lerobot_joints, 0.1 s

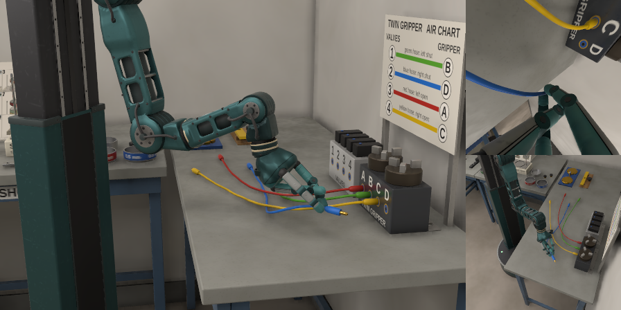R joints -3 7 107 -2 -101 7, 549 8 78, 79 -6 -61, 60 -5 80, 21, tips 0 35 135, 9 5 158, -9 5 158. Torso joints 722. Base. Camera 909 -1158 526, -41 87 -27, 90 43 -1
{"j1.pos": -3.3, "j2.pos": 6.8, "j3.pos": 106.8, "j4.pos": -1.8, "j5.pos": -100.9, "j6.pos": 7.3, "grip.pos": 14, "thumb_x.pos": 0.0, "thumb_y.pos": 35.3, "thumb_z.pos": 134.9, "index_x.pos": 9.0, "index_y.pos": 5.2, "index_z.pos": 158.2, "middle_x.pos": -9.1, "middle_y.pos": 5.2, "middle_z.pos": 158.2, "t1.pos": 721.7, "forward.pos": 0.0, "left.pos": 0.0, "turn_left.pos": 0.0}

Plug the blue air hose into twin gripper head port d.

{"j1.pos": -2.7, "j2.pos": 8.3, "j3.pos": 103.9, "j4.pos": 0.6, "j5.pos": -99.4, "j6.pos": -2.9, "grip.pos": 4, "thumb_x.pos": 0.0, "thumb_y.pos": 35.6, "thumb_z.pos": 135.3, "index_x.pos": -3.3, "index_y.pos": -2.4, "index_z.pos": 151.7, "middle_x.pos": 3.2, "middle_y.pos": -2.3, "middle_z.pos": 151.8, "t1.pos": 721.8, "forward.pos": 0.0, "left.pos": 0.0, "turn_left.pos": 0.0}
